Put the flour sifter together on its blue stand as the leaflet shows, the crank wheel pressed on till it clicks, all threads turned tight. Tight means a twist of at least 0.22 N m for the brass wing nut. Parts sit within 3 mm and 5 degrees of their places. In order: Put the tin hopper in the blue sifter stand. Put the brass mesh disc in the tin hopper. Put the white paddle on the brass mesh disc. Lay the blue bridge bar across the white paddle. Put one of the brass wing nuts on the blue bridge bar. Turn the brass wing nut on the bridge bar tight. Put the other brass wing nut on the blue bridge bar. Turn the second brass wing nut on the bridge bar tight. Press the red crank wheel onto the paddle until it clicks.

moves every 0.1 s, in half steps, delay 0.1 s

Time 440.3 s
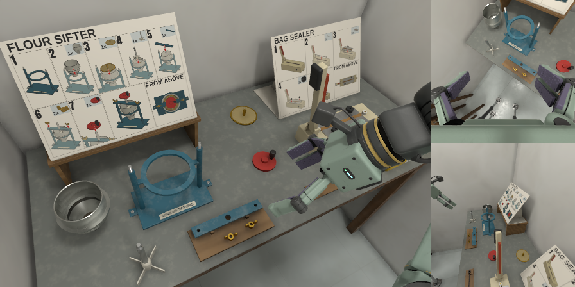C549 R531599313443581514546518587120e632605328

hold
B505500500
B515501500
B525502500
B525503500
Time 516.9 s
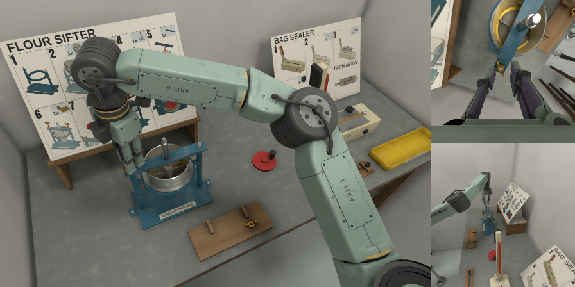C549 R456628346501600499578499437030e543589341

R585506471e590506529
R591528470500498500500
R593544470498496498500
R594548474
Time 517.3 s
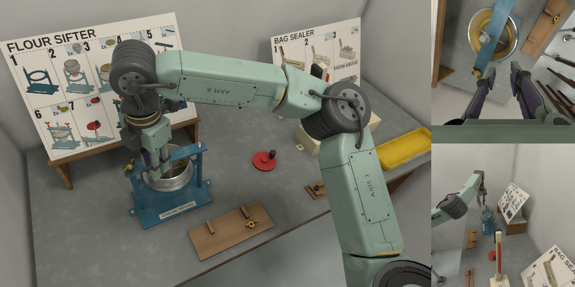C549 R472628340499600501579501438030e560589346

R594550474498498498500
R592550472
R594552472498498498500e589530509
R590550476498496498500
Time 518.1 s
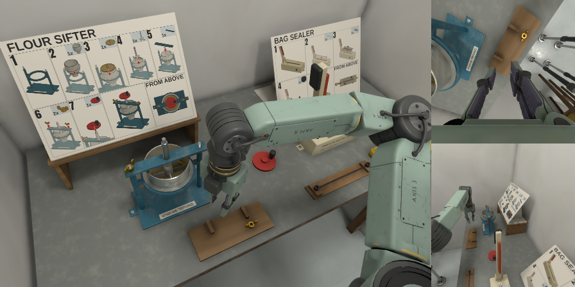C549 R509649331500600501581500441030e598599348

R578570514500498498500e584534477
R574566514500496498500e577532472
R559560510
R539550506
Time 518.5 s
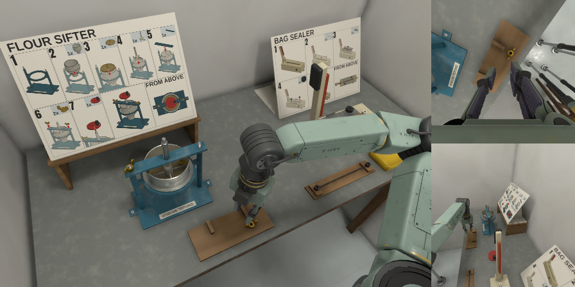C549 R526664334500600500582500443030e616608344

R521538504
R508524501
R502512500
hold
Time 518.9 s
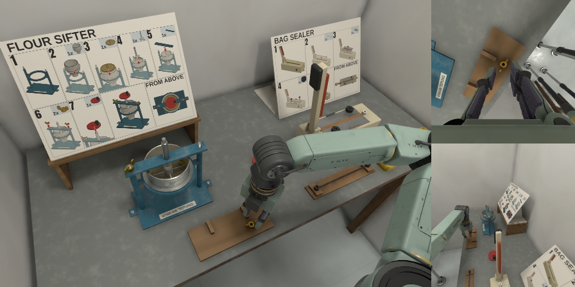C549 R531672335500600500582500443030e622612342

hold
R500508500
R500520498500498500500
R498534498
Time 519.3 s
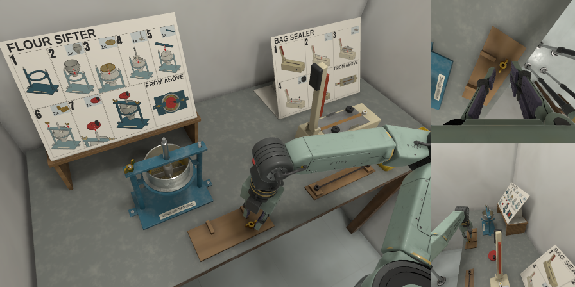C549 R531674335500600500582500443030e621613342

R498538498500498500500
R500536500
R500530500
R500520500
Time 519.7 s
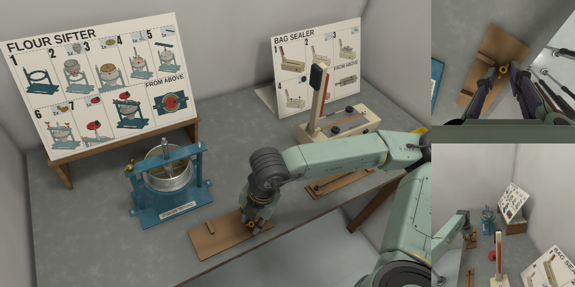C549 R531681334500600500583500444030e621616343

R500510500500500500471
R500506500
R500504500
hold
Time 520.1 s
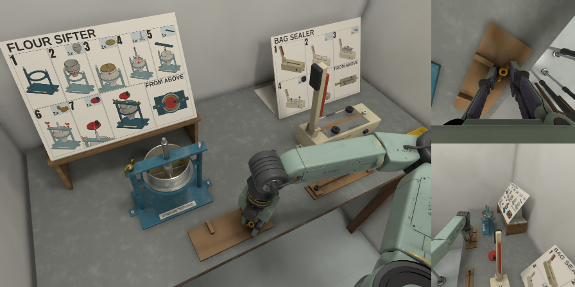C549 R531684334500600500583500444022e621617343

hold
hold
hold
hold
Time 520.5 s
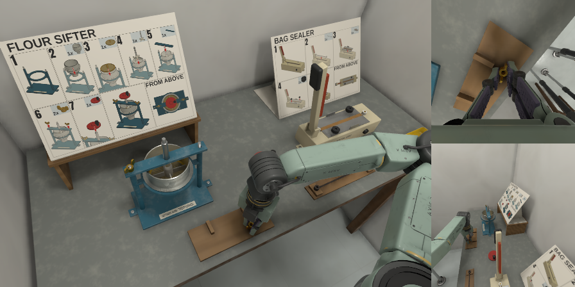C549 R531684334500600500583500444015e621617343

R500486500
R500470500
R500450500500498500500
R498440502500494500500
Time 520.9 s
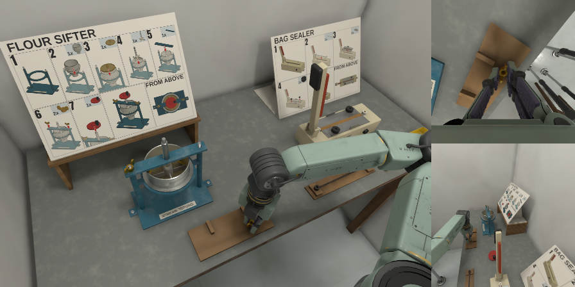C549 R531680334500600500583500444015e621615343

R493438507500478500500e494486501
R487446513500458500500e485496508
R480456518498436500500e476508517
R476462523500424498500e470512521
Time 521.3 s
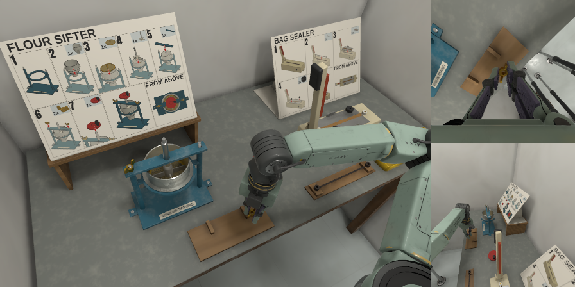C549 R529667336500600500593500463015e620612343

R475464525500418500500
R474464523500418500500
R475462525500416500500e473478509
R475464525502416500500e473474507
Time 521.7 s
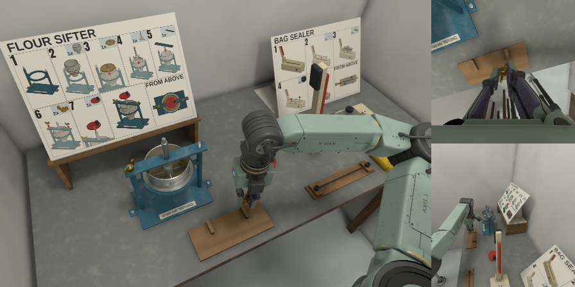C549 R524660341500600499598500521015e614615347

R474464523500416500500e476466503
R472464523500416502500e472478505
R472464523500416500500e472476505
R472466523500418500500e472478505
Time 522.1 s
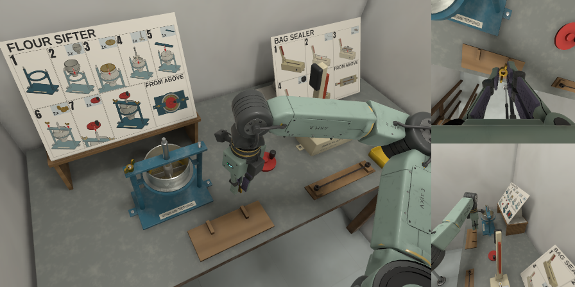C549 R519652346500600500569500572015e608609348

R470464523500416500500e469484507
R472466523500416502500e467496510
R474466523500418502500e470482503
R472464523500416500500e468484505
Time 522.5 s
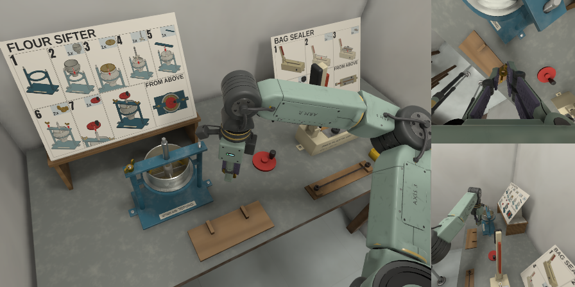C549 R513645351500600499516501599015e601606350

R472464523502418500500e463496510
R470466523502416500500e466484504
R472466523500418500500e468480499
R472464521500416500500e464492504
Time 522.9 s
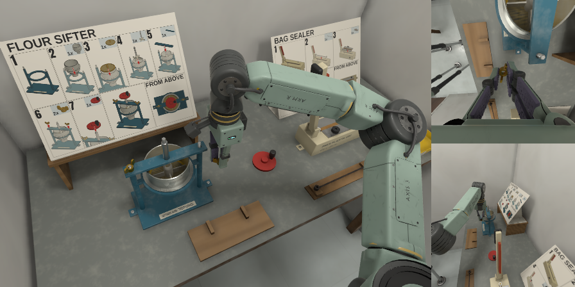C549 R507637356501600500458500591015e594603351

R470466523500416502500e466486502
R472468523500418500500e466482500
R471470525500418500500e462492502
R469478525502420502500e458502506
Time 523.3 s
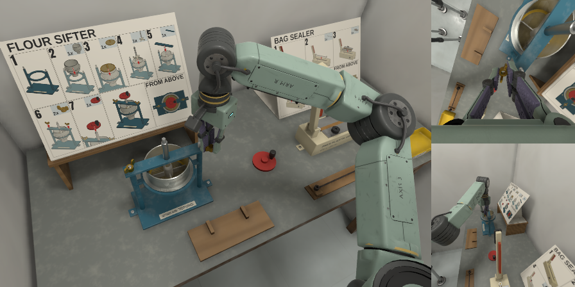C549 R501630361500600499414501551015e587599351

R469486527502424502500e466490500
R471492527502430500500e470488497
R480504518500452500500e478498500
R489516509500474500500
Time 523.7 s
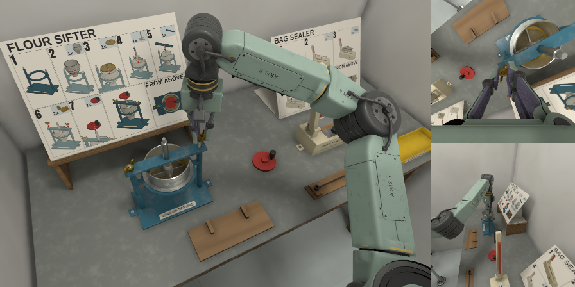C549 R495627366500600500400500502015e579598351

R496518504500488500500
R498514502
hold
hold
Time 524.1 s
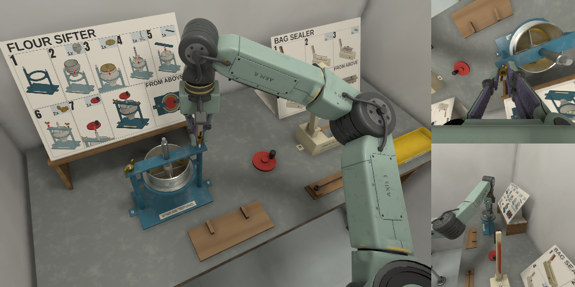C549 R494631367500600500400500494015e578600352

hold
R500502500
R500506500
R500510500
R502512500
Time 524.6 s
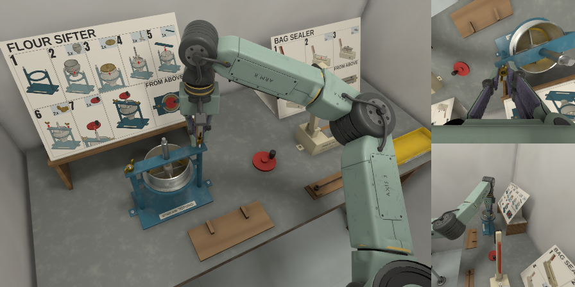C549 R494632367500600500400500494015e578601352

R502514500
R500514500
R500512500500500500500
R500510500
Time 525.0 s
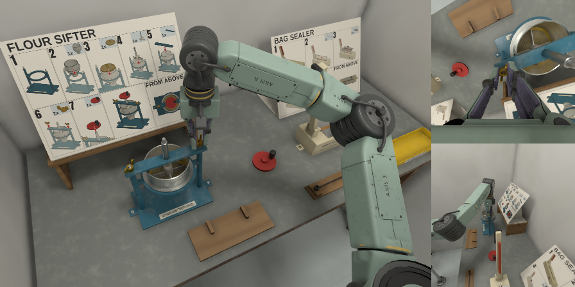C549 R494634367500600500400500494015e578602353

hold
hold
R500502498500532500500
R502502500500566500500
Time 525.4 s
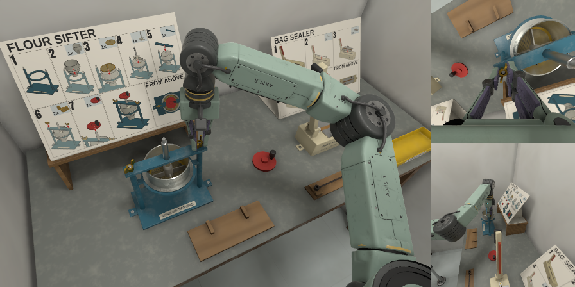C549 R494635367500600500400500496015e579602353

R502502500500594500500
R502502498500614500500
R502502498500624500500
R502502498500624500500
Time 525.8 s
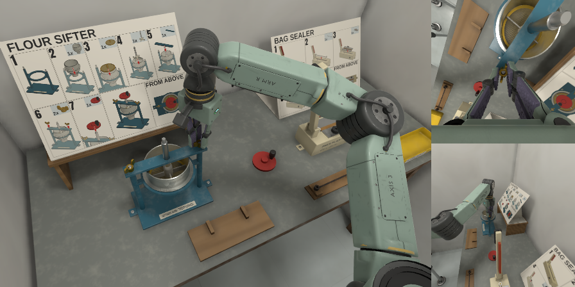C549 R494635367500600500421500561015e580598351

R502502498500626498500e505474487
R502502498500624498500e501488494
R502502498500624498500e500498498
R502502498500624500500e500500500
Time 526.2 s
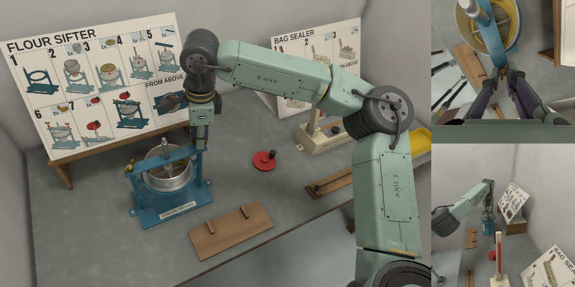C549 R494635367500600500497500600015e581593349

R500502498500626500500e500500500
R500502498500626500500e500500500
R500502498498626500500e498500500
R500502498498620500500e500502502
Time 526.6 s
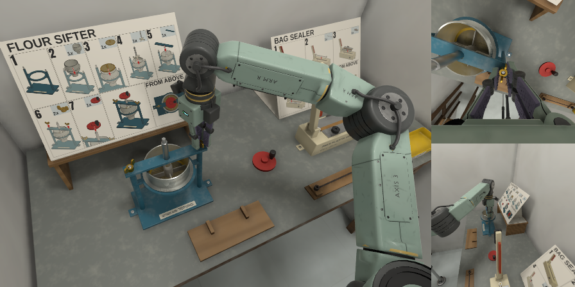C549 R494635367500600500577500564015e581593349

R500502498500606500500
R500502498500586498510e498508504
R502502498500550498507
hold
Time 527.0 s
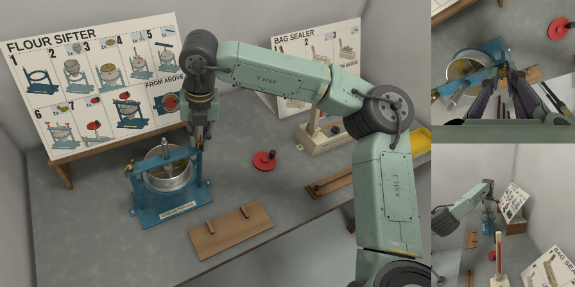C549 R494635366500600500600500501019e581593349

hold
R500500500500494502522e500510504
R500500500498464500500
R500500500498430500500
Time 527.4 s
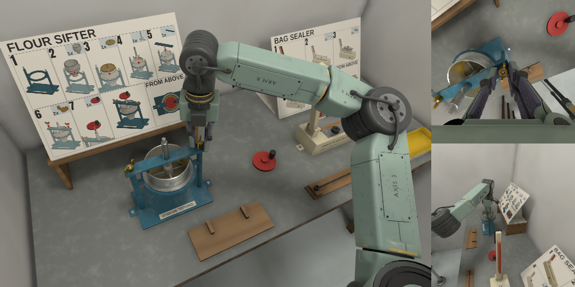C549 R494636366500600500600500501023e581594350

R500498500500400500500
R500498500500384500500
R500500500500376500500
R500500500500376500500e497516506
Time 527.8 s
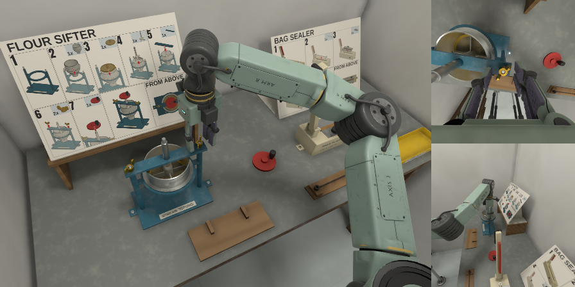C549 R494635367500600500574500567044e580600352

R502500502500376500500e500504502
R500498502500378500500
R500500502500378500500e500498500
R500502502500378500500
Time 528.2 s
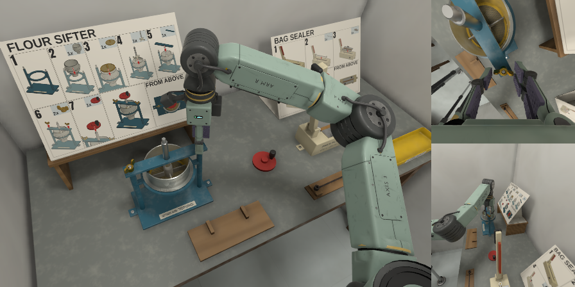C549 R494635367500600500495500600044e579603353

R500500500500376500500e504492496
R498500500500378500460e500496498
R500500502500390500460
R500498500500412500460e500498500
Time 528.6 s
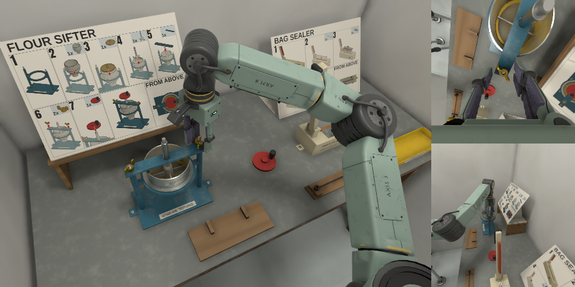C549 R494635367500600500421500561041e579602353

R500502500500476500463e507474489
R500500500500544500500
R500498500500590500500e505480491
R502498500500614500500
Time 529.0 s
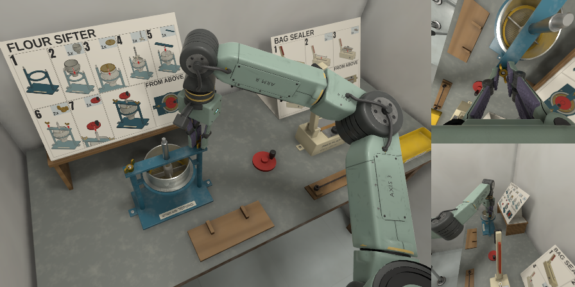C549 R494635367500600500419500558015e580599351

R502498498500620500500
R502498498500624500500
R502498498500624500500e503478490
R502498498500624500500e500500500
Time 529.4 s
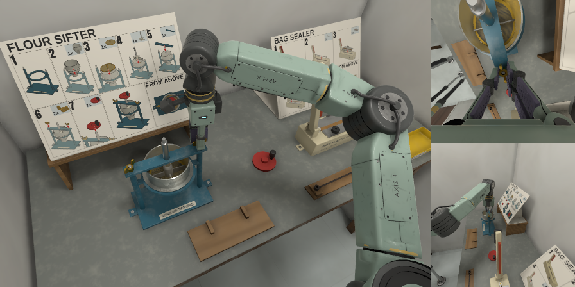C549 R494635367500600500492500600014e581593349

R502498498500622500500e500500500
R502498498500622500500e498504502
R502498498500622498500e498496498
R502498498500626498500e496504502
